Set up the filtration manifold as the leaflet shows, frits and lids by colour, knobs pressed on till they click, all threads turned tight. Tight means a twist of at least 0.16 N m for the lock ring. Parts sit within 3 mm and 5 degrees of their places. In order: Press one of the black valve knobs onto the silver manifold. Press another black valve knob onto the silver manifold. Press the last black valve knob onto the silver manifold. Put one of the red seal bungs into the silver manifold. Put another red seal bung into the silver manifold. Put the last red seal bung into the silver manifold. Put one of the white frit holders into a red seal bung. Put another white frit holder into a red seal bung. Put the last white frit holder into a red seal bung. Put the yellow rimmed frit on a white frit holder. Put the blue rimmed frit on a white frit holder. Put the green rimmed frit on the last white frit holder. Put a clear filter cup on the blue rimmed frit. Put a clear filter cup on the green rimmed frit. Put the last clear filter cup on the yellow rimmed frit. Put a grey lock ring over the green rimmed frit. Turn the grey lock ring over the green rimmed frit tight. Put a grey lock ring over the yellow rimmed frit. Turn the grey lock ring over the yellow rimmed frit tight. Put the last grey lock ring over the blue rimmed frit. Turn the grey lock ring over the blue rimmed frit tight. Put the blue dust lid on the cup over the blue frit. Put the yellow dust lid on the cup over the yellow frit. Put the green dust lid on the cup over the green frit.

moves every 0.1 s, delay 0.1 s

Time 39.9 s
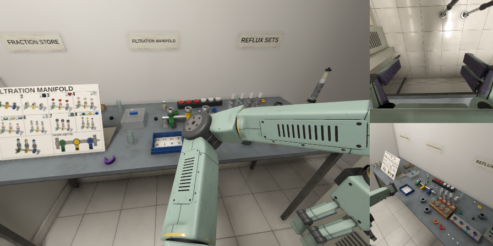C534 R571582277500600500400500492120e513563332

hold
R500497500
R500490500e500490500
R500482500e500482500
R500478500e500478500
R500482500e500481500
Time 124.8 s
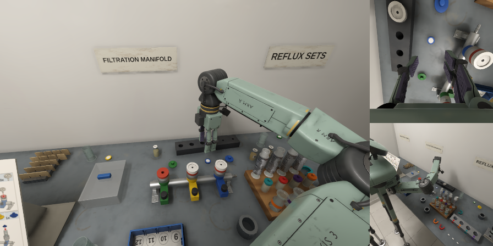C534 R522596360499600499538500407056e573551286

R522514545
R520512539501500499500
R517510531
R511507522
R506504514
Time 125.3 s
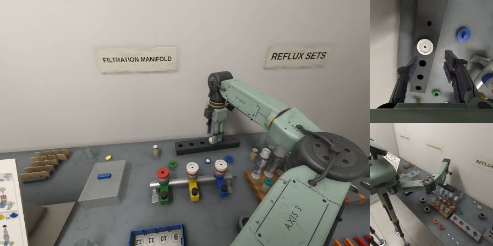C534 R533603381500600499538499407056e567556298

R503502507
hold
hold
hold
R500510501
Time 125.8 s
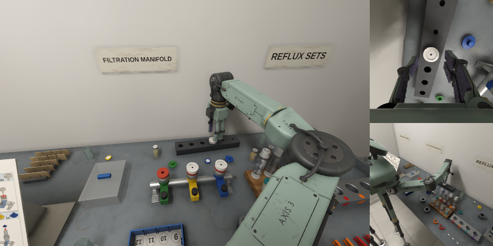C533 R535604384500600500538500407056e565557301

R500520501500500500493
R500523501e504515501
R500517500
R500510500
hold
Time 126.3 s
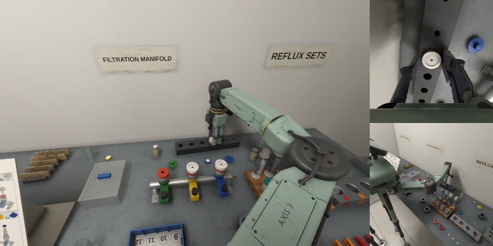C534 R535613385500600500538500407049e567562301

hold
R500499500500500500481
hold
hold
hold
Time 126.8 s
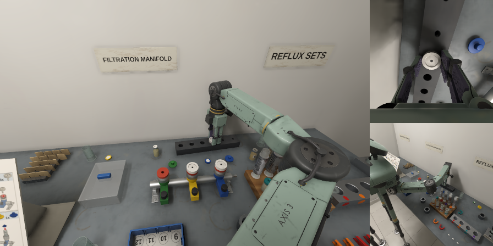C534 R535613385500600500538500407040e567562301

hold
hold
hold
hold
R500490500
R500479500
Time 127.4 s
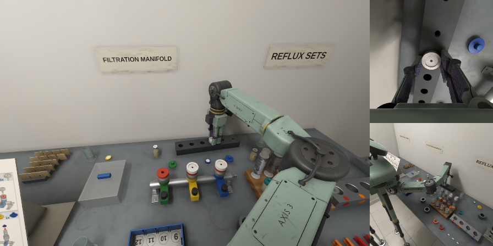C534 R535613385500600500538500407039e567562301

R499470499
R497471496
R489475488
R481479479
R472482469
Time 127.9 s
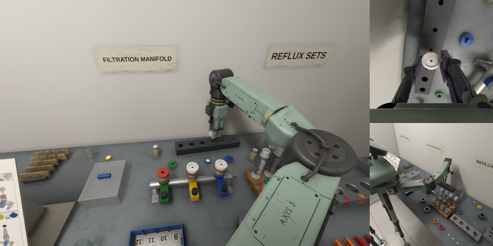C534 R533600383500600500538500407039e565556300

R466482463
R464484460
R463485459
R463486459
R463487459
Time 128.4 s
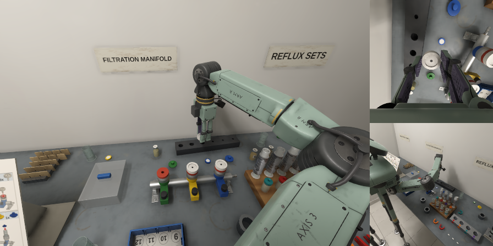C534 R516591364501600501538501407039e568548292

R462487459
R462487458e497488494
R461487458e497497502
R463488459e496503509
R464491461e494498508
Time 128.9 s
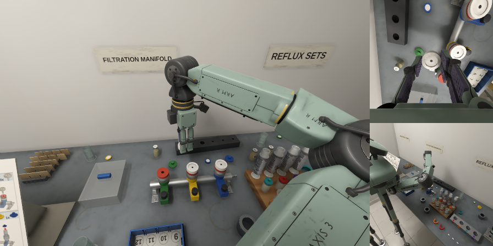C533 R497584343501600501538501407039e567542288

R467494464
R475500472
R482506481
R491508491
R496507497
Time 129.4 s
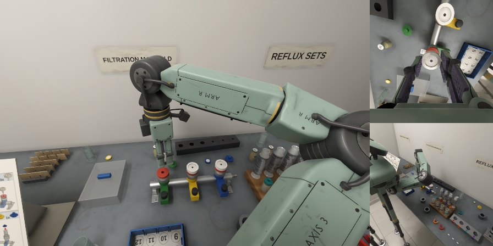C533 R483583327501600500538500407039e564539291

R499504500
hold
hold
hold
hold
R501510500
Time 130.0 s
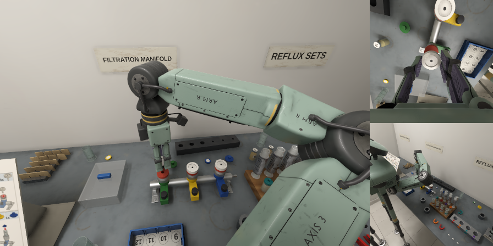C534 R482585326500600500538500407039e564540291

R501519500
R501522500
R500517500e504510503
R500514500e504513506
R500512500e503513507
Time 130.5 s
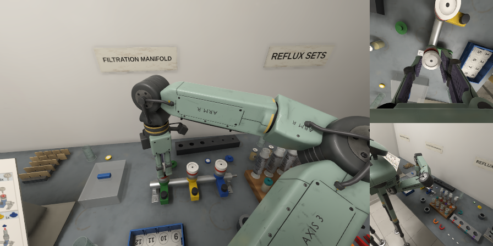C533 R482593326500600500538500407039e565542292

R500507500e502508505
hold
hold
hold
R500501500500500500510
hold
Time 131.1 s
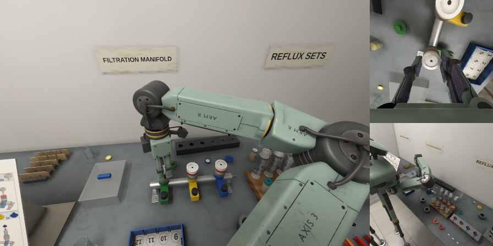C533 R482596326500600500538500408039e566546294

hold
R500500500
hold
hold
R500495500
R500486500
